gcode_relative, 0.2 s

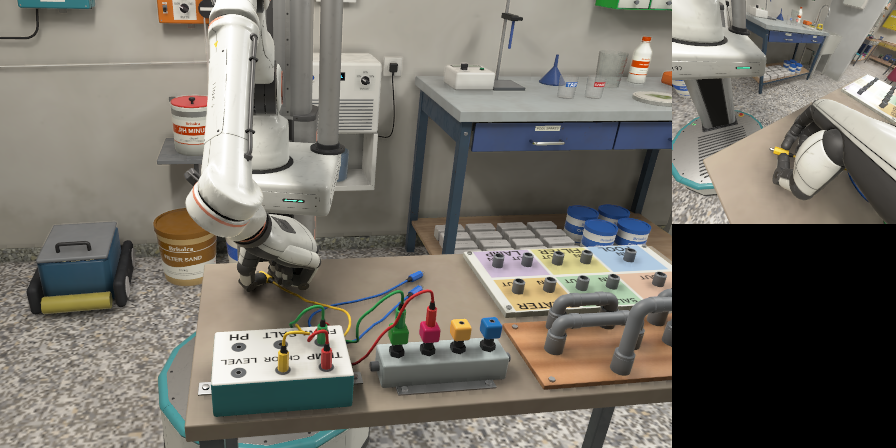R 472 104 -3, -25 -24 -94, -69 72 0, 0, tips 24 51 154, 26 79 155, 9 62 98, -14 57 88, -30 57 79. Base. Camera 1348 288 547, -90 -7 -43, -9 100 3

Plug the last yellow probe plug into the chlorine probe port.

G91 G1 X0.0 Y0.0 Z0.0 A0.0 B0.0 C0.0 S0.2
M100 (middle) 0.0 0.2 -2.5
M100 (ring) 0.6 0.9 -2.5
M100 (little) -0.9 0.8 -1.7
